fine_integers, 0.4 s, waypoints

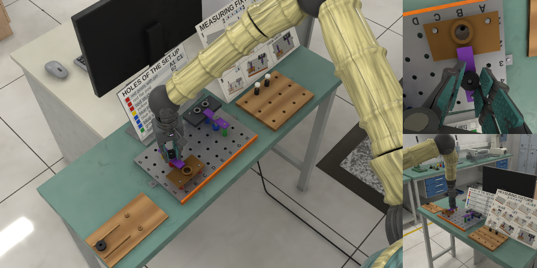R 725 -407 89, 1 0 -100, 72 70 1, 25. Camera 274 266 1212, 28 -54 -79, -91 -42 -3
72472,-40714,8902,12197,28902,102,2473

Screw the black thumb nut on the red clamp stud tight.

72520,-40552,8849,23149,21312,197,0
